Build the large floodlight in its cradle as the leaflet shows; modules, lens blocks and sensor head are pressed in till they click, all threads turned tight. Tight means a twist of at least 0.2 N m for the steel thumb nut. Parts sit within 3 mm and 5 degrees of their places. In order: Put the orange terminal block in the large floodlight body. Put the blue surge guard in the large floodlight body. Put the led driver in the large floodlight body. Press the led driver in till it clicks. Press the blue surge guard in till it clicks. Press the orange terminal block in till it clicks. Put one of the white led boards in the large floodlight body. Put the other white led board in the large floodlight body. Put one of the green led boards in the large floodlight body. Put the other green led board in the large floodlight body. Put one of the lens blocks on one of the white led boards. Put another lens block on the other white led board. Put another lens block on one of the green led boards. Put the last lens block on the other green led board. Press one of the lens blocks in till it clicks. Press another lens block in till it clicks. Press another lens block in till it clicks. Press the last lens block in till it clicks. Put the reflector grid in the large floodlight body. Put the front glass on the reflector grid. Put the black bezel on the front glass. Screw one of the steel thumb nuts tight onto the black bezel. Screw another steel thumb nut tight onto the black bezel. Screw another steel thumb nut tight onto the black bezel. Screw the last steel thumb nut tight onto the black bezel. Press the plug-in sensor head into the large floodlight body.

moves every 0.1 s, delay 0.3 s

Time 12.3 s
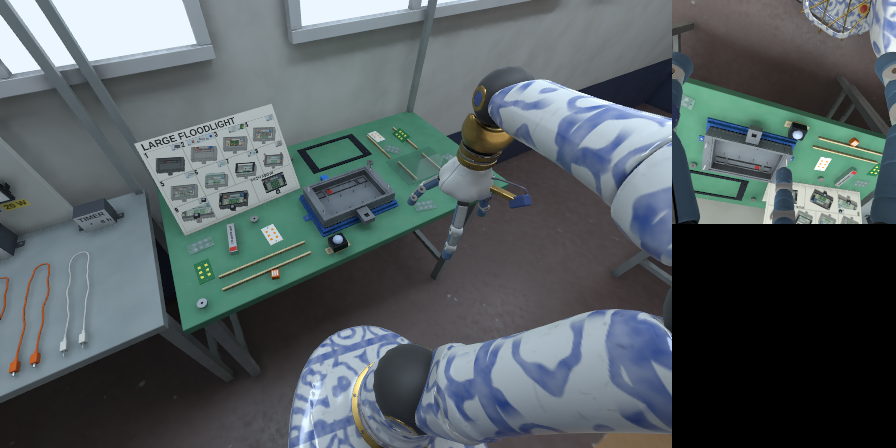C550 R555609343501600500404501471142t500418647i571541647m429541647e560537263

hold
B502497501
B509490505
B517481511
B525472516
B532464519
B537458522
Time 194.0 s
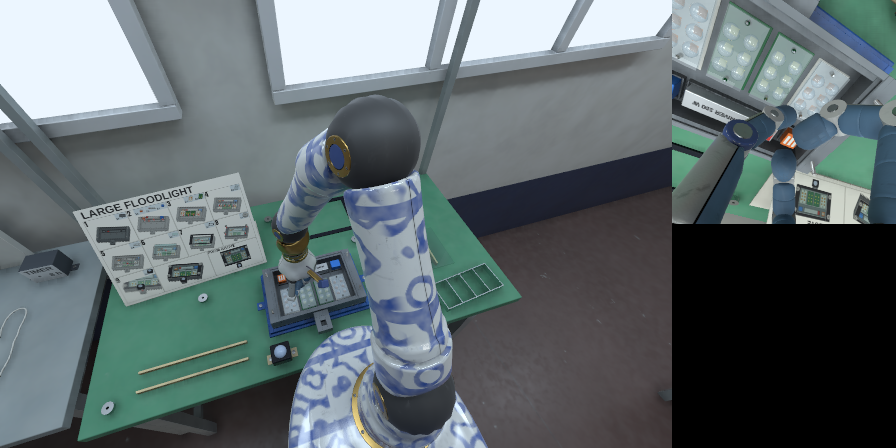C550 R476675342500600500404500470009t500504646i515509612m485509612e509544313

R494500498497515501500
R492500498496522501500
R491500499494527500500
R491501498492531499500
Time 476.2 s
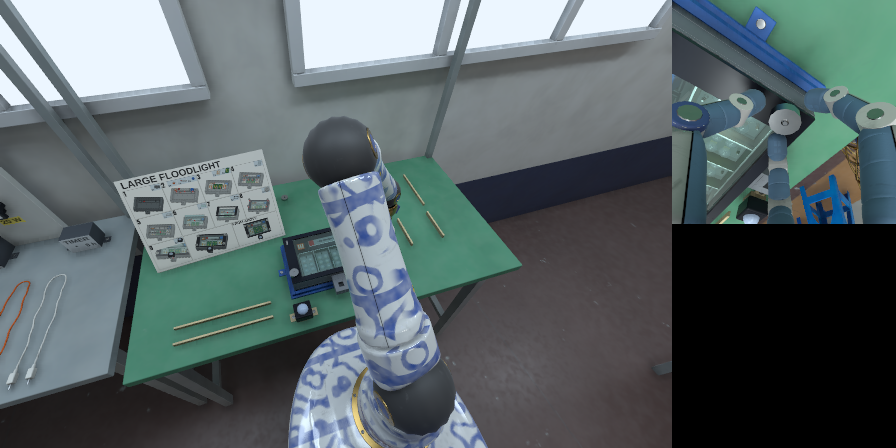C550 R528681373500600501544501410039t500474647i523513647m472508647e501557326

Ri499499500m510509499
R503500499t500505500i495497500m506507500
R503500497m505507500
R503500497500500499500t500505500i495497500
Rt500505500i495497500
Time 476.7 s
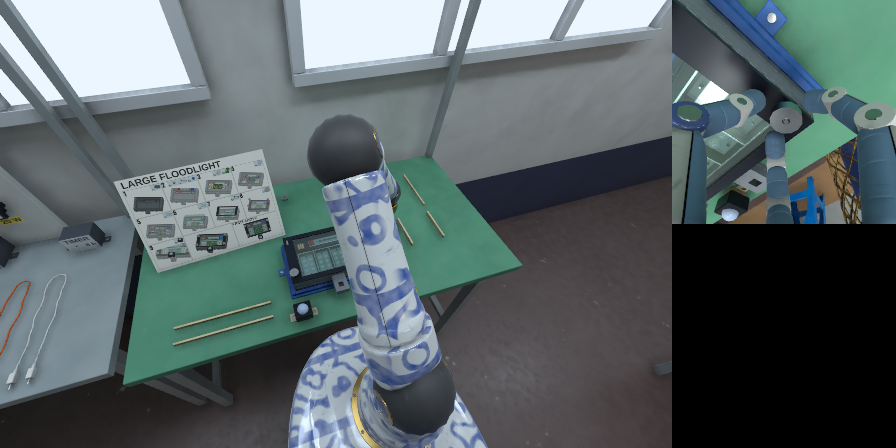C550 R528681373500600500551500414037t500475647i522513647m473506647e503556327

R501501499t500505500i495497500
Rt500500499i495497500
Rt500502499i499499499
Rt500511495i488493493m512493495
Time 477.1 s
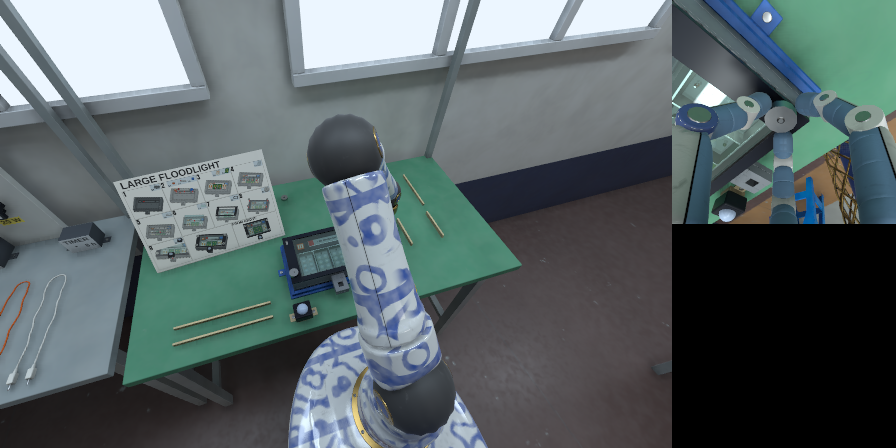C550 R528681372500600500551500414027t500480647i516509647m477513647e503556326

Rt500520490i478488485m522487488
Rt500525486i472484479m528484482
Rt500524487m523486485
R500499499500504500500
R500499499500510500500m522486486
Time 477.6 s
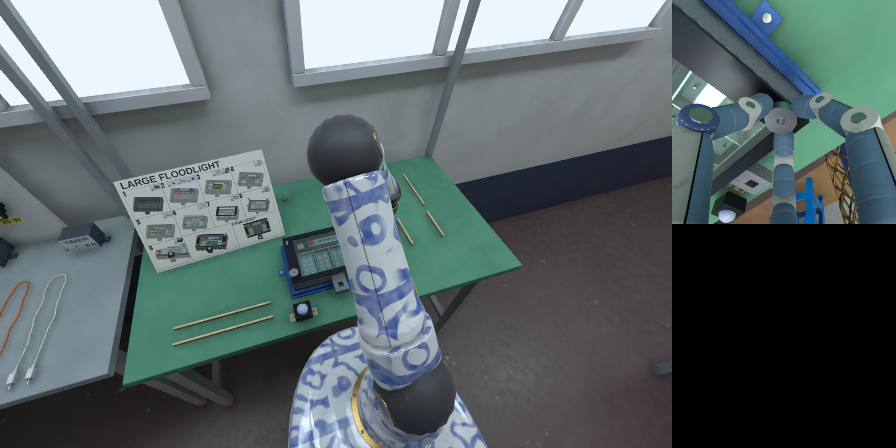C550 R529682372501600500551500414020t500482646i513508646m482510645e503556326

R500499499500514500500
R500499499500515501500
R500499499500515501500t500523488m520483486
R500499500500515500500
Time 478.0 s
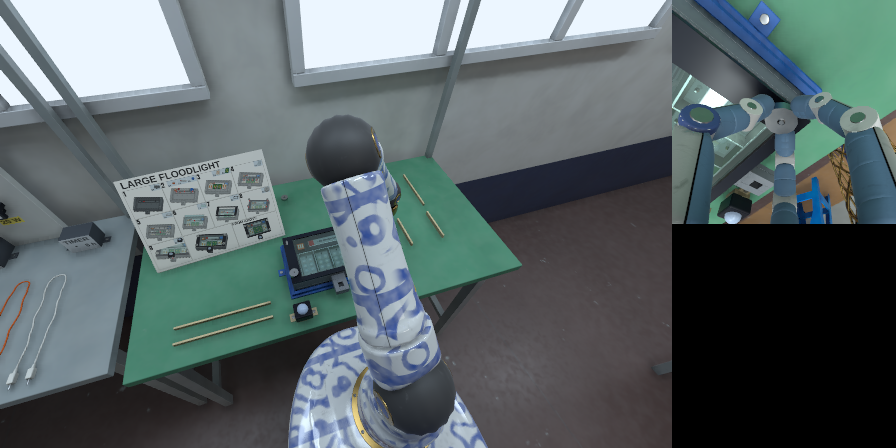C550 R529682372501600500546500411019t500483646i513507646m483511644e502556326

R500499500500515500500m518481486
R501499500500514500500
R500499500500512500500t500524487i471488480m516479487
R498499500500508500500i474490482m517477485
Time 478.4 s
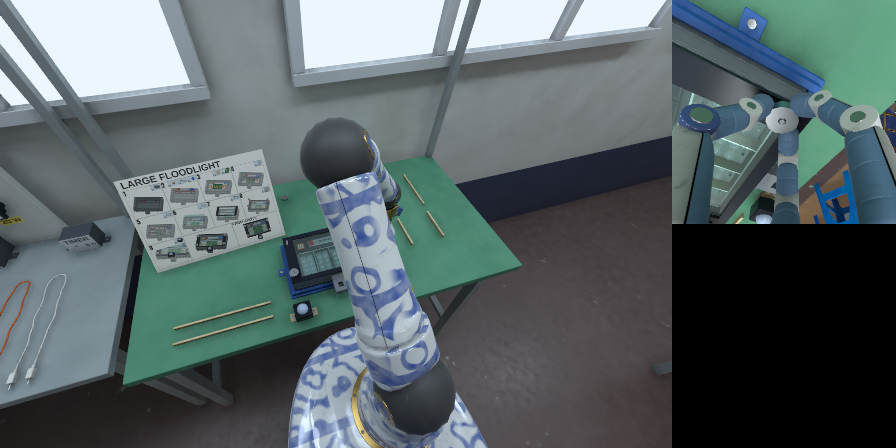C550 R529682372500600500525500403019t500482646i514506646m486513644e500557326

R498499500500505500500
R498499500500505500500i474492483m517475485
R498499500500505500500
R498499500500505500500i474493483m516473484
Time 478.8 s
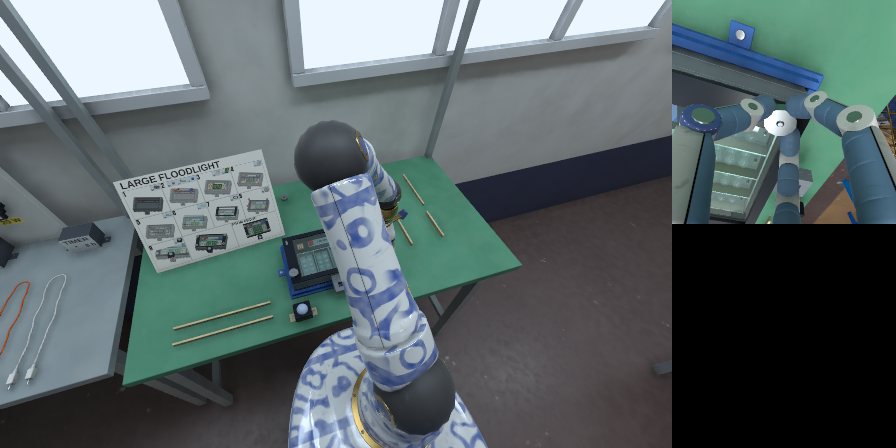C550 R529682372501600500508500400017t500483646i512503645m485515644e498558327

R497499501500507501500
R497499501500511501500i474495484m515472484
R497499501500511500500
R497499501500508500500t501523487i474497485m514469484
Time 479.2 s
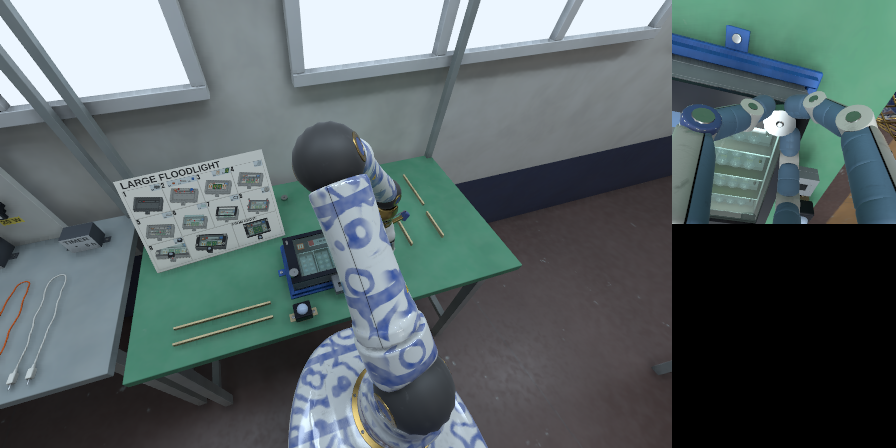C550 R529682372501600500501500400017t500483646i511503645m485515644e497559326

R497499501500506500500
R497499501500505500500t501523486i474499485m513467483
R497499501501505500500
R499500500500500500500t501523487i475501486
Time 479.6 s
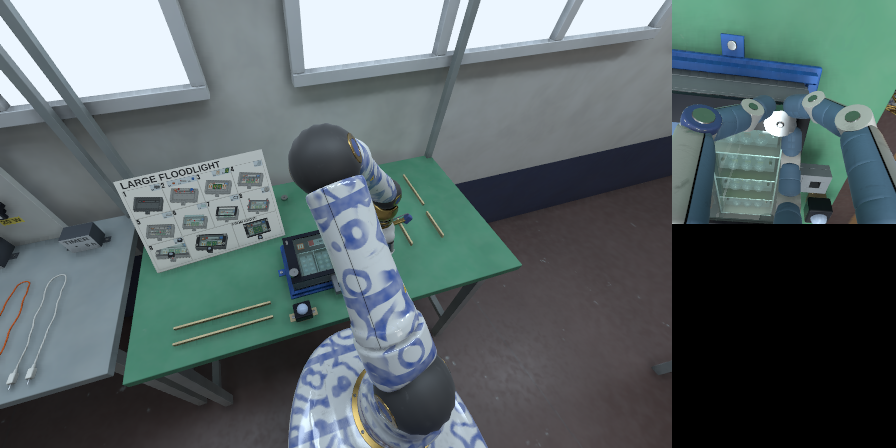C550 R529682372501600500487500401017t500484646i511502645m486516644e496560327

hold
Rt501522488i475501486m513467483
Rt501522488
Rt501522487
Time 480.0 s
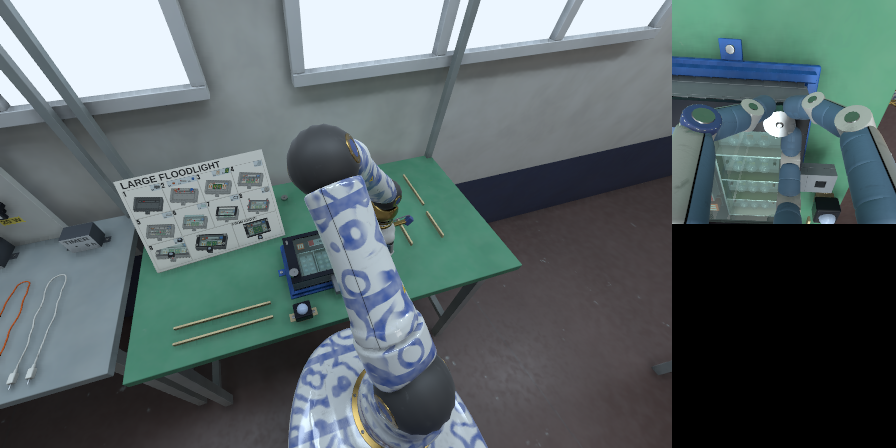C550 R529682372501600500484500401016t500484646i510502644m486516644e496560327

R500500500500500500500
hold
Rt501523486i476501486
hold
R500500500500500500500
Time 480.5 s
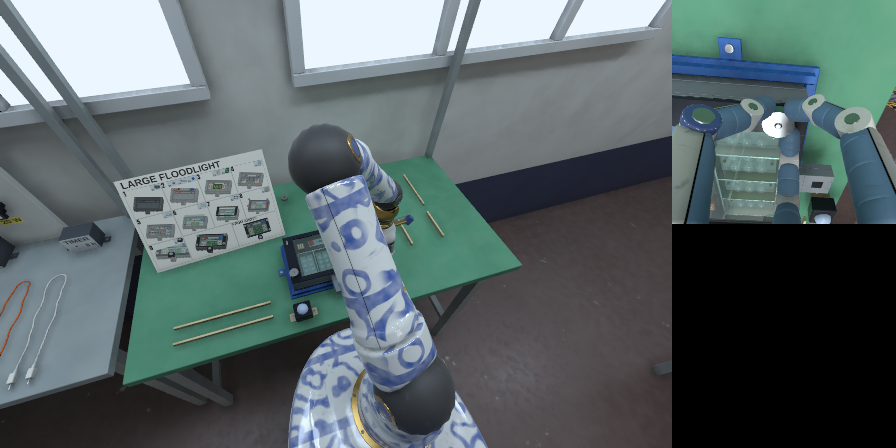C550 R530682372501600500485500401016t500484646i509504644m485515645e496560327

Rt501523487i478500487
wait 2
Rt501522487i479500488
R500500500500500500500
hold
Rt501523487i479501489m516468482
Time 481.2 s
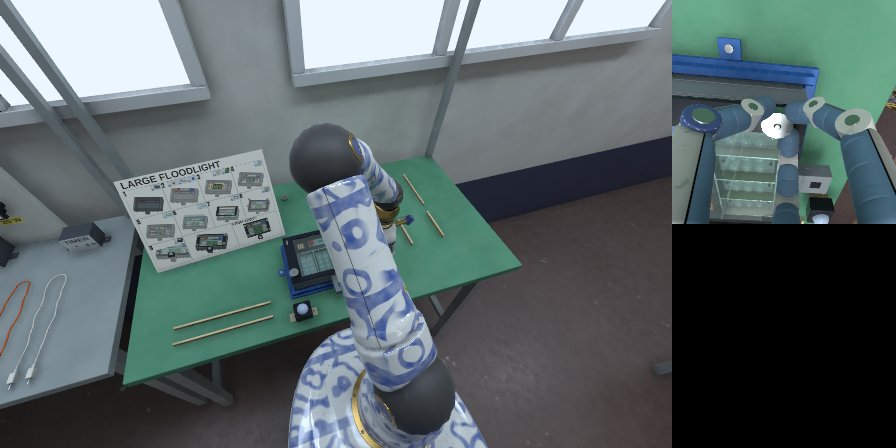C550 R530682371501600500486500401016t500484646i507505644m484515645e496559327

hold
Rt501516492i488497493m515480488
R498500501500500500500t500504498i497500498m503495498
R497500502500498500500t500499500i501500500m499500500
R497499501500497500500t500498500i500501500m498500500
R498497500500495499500t500498500i500501499m498499500
R499493500500489499500t500498500i500501499m497500500
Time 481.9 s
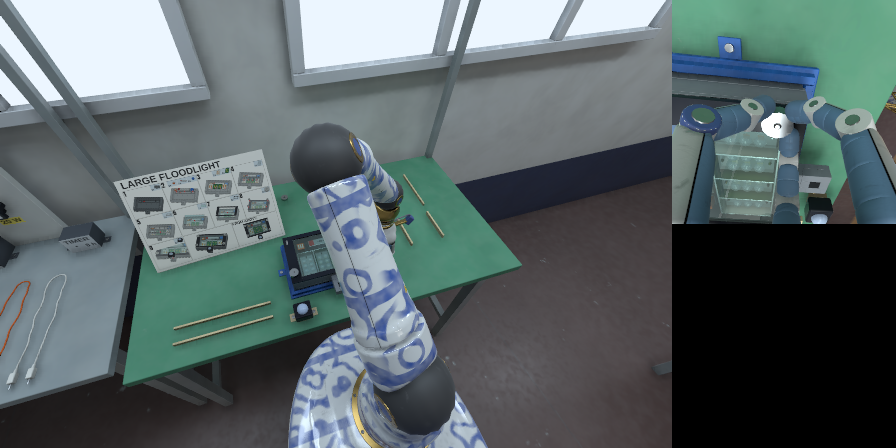C550 R530682372500600500487500401017t500483646i509505644m484515645e496559327

R500487500500480500500t500493500i507505500m492501501
R500483500499468500500t500492500i513508501m490501501
R500484500499464500500i512507502m493500501
R500491500500478500500m497499501
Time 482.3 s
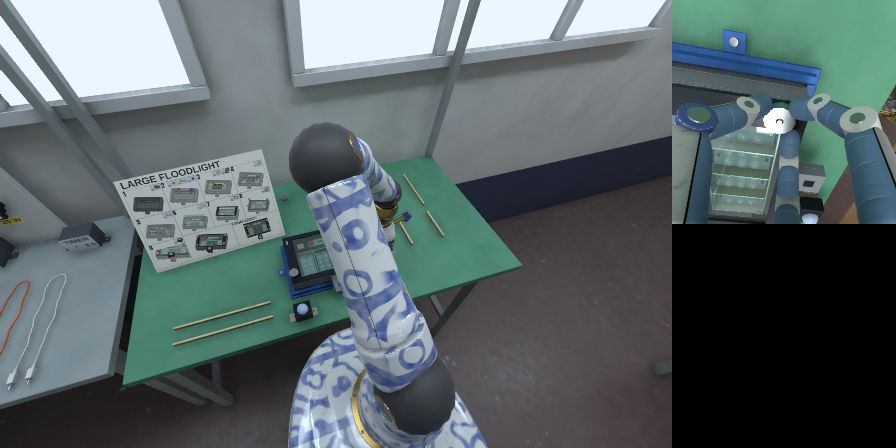C550 R529680372501600500497500400023t500480646i512507645m482516645e497558326

Ri503501501m501498501
Rm503497500
hold
R501497500
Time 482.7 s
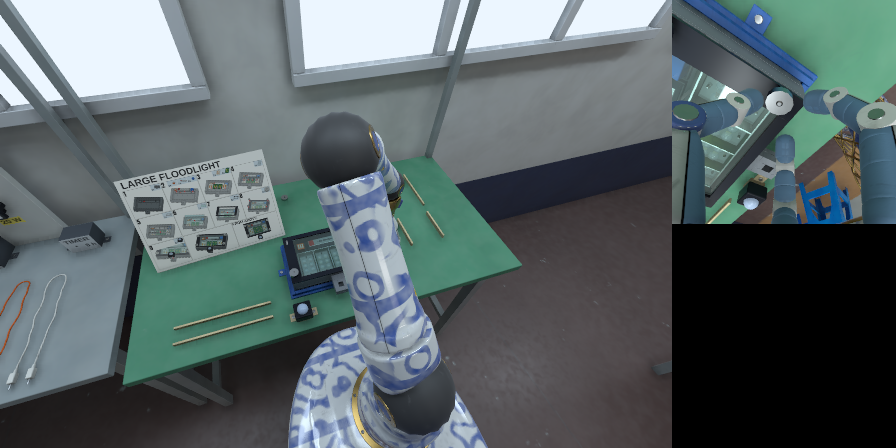C550 R529674372500600500539500408041t500472646i523514646m473517646e501553322

R500491500
R500487500
R500491499
hold
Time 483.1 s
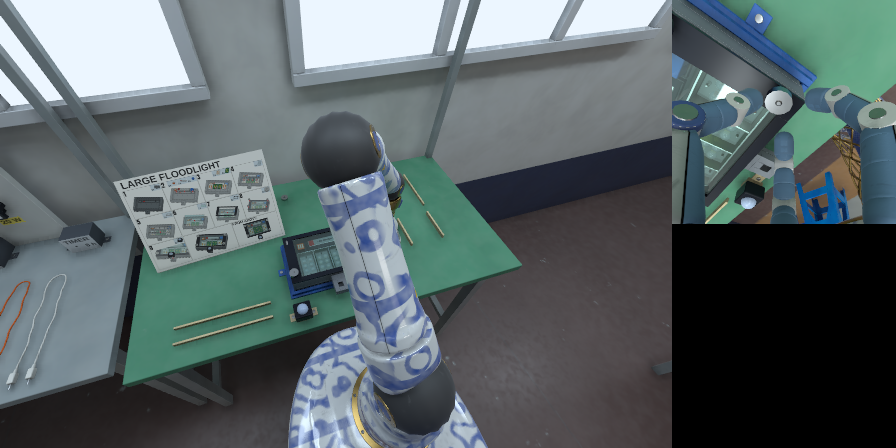C550 R529674372501600500539500408040t500472646i524514647m476514646e501553322

R500500500
hold
B501500500
B506502500
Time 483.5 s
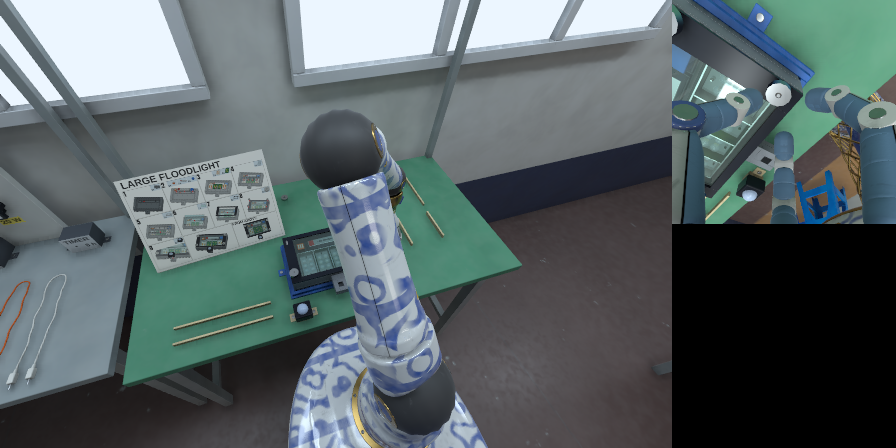C550 R529671372501600500539500408040t500472646i524514647m476514646e501551320

B514504500
B523506500
B529508500
B535510501
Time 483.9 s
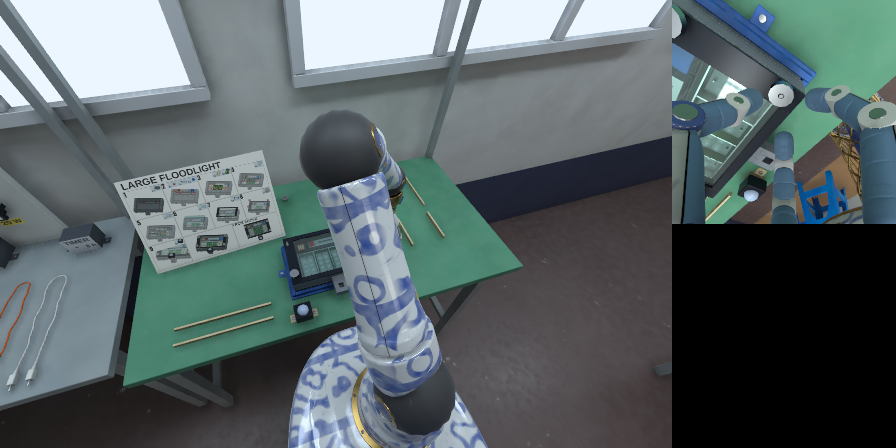C550 R529670372500600500539500408040t500472646i524514647m476514646e501551320

B538511501
B538511500
B537510500
B534510500
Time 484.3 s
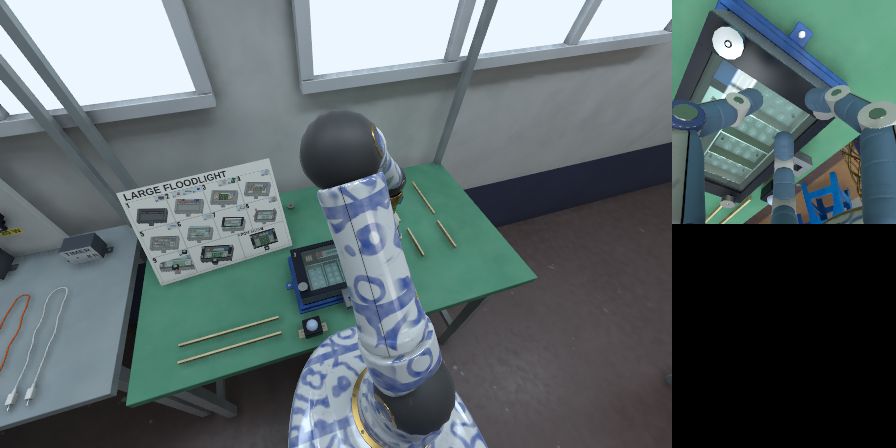C550 R529671372500600500539500408040t500472646i524514647m476514646e502551318

B529508500
B522506500
B513504501
hold
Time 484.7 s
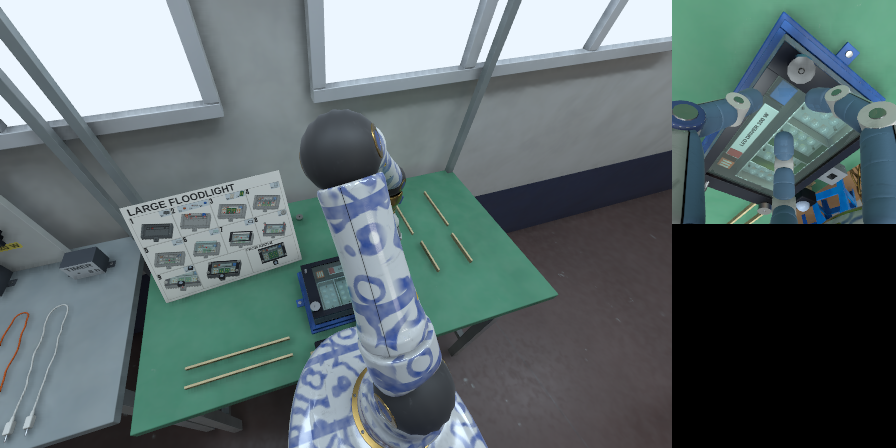C550 R529671372501600500539500408040t500472646i524514647m476514646e502551318

hold
hold
hold
hold
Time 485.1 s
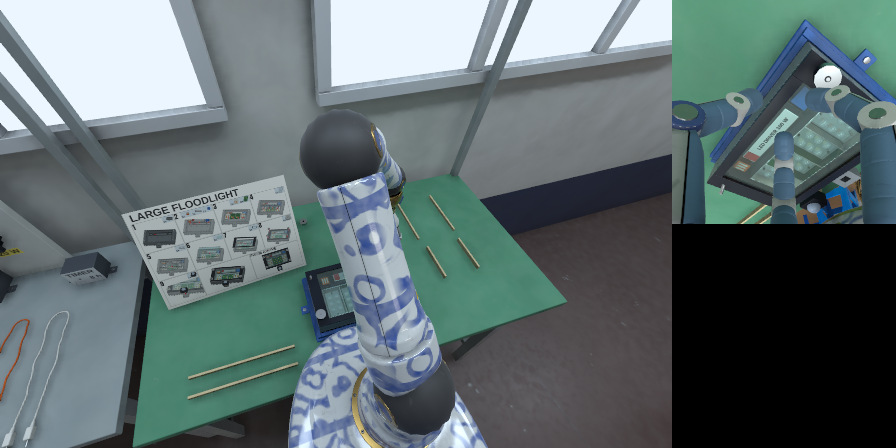C550 R529671372501600500539500408040t500472646i524514647m476514646e501551320

hold
R500499500
R499492501500496500500
R497486503500491500500
R491486510500480501500
